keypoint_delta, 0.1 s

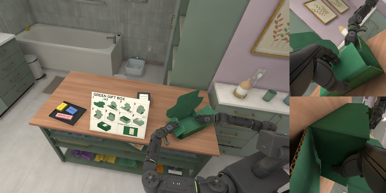R 518 1028 828, -35 57 74, -90 1 -43, 0, tips 11 36 104, 15 46 105, 4 45 106, -9 36 47, -18 35 42. L 297 987 680, 44 79 43, -64 61 -47, 53, tips 13 -6 105, 18 -72 105, 3 -72 105, -11 -73 102, -23 -74 92. Base. Camera 1074, 5 70 71, 100 -8 0

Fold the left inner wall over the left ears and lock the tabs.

R501503501499498501499498501t505532480i500482491m500484491r500499500l500500500 L531500516497502498502496503t500500500i500500500m500500500r500500500l500499500 B500500500
